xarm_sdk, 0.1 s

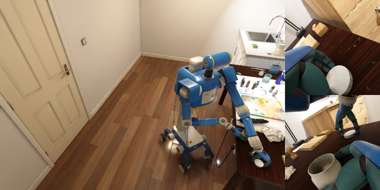R 484 174 27, 42 82 -39, 89 -46 0, 69, tips 16 7 125, 21 90 126, 4 91 125. L 710 58 16, 0 0 -100, -81 -59 0, 70, tips 15 -4 124, 21 -89 126, 4 -89 125. Base. Camera 894 -1024 1272, -69 32 -65, 44 90 -2
right.set_servo_cartesian([483.8, 174.2, 26.7, -179.8, -67.0, 62.6])
right.set_gripper_position(607)
right.move_thumb(15.5, 6.6, 124.8)
right.move_index(21.0, 89.7, 125.9)
right.move_middle(4.2, 90.6, 125.3)
left.set_servo_cartesian([710.0, 57.7, 15.5, -180.0, 0.0, -53.8])
left.set_gripper_position(616)
left.move_thumb(15.2, -4.5, 124.1)
left.move_index(21.1, -89.1, 125.5)
left.move_middle(4.2, -89.1, 125.3)
base.move(0.0, 0.0, 0.0)

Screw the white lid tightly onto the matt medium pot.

right.set_servo_cartesian([484.6, 174.8, 26.0, -179.7, -67.0, 62.4])
right.set_gripper_position(600)
right.move_thumb(15.5, 2.6, 124.8)
right.move_index(21.0, 90.7, 125.9)
right.move_middle(3.2, 90.6, 125.3)
left.set_servo_cartesian([710.1, 57.5, 13.9, -180.0, 0.0, -53.8])
left.set_gripper_position(623)
left.move_thumb(15.4, -4.1, 123.9)
left.move_index(21.1, -89.2, 125.4)
base.move(0.0, -0.3, 0.0)
